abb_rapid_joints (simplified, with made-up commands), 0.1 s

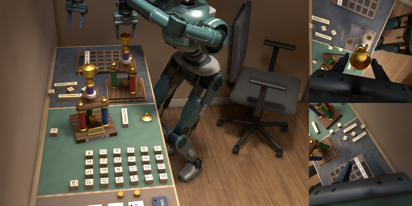R joints 97 81 -77 98 -76 83 -21, 467 -403 276, 36 30 -88, 64 -77 0, 54. L joints 116 4 -84 85 -64 99 -32, 377 -61 332, 0 -1 -100, -90 44 0, 67. Torso joints 331. Base. Camera 1368 1315 1202, -53 -60 -60, -77 63 4
T_ROB_R: MoveAbsJ [97.2,80.9,-77.5,97.6,-75.6,83.3,-21.3], v10, fine, tool0;
T_ROB_R: g_MoveTo 54.5;
T_ROB_L: MoveAbsJ [115.8,4.1,-84.2,84.6,-64.5,98.9,-32.4], v10, fine, tool0;
T_ROB_L: g_MoveTo 66.6;
Set_torso [330.7];
Set_base [0.0,0.0,0.0];

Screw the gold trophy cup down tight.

T_ROB_L: MoveAbsJ [116.5,4.0,-84.2,84.0,-63.9,99.1,-29.9], v30, fine, tool0;
Set_base [0.0,0.1,0.0];
